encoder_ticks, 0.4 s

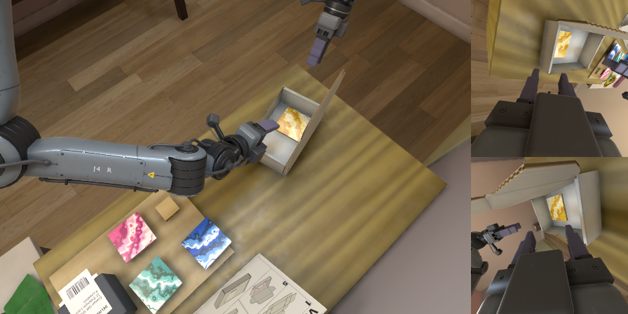R joints 11 47 -46 98 -39 3 112, 381 -110 151, 18 78 -59, -13 -58 -81, 60. L joints 30 52 -58 101 -57 -8 116, 378 168 160, 0 -53 -85, -1 -85 53, 40. Torso joints 787. Base. Camera 525 -438 814, -25 33 -91, 84 53 -4
2169,2580,1523,3160,1601,2078,3318,60,2384,2637,1383,3195,1397,1956,3373,40,787,0,0,2048

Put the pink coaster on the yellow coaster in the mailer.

1880,2676,1650,3202,1881,2197,3328,34,2384,2636,1383,3195,1397,1956,3372,40,787,0,0,2048
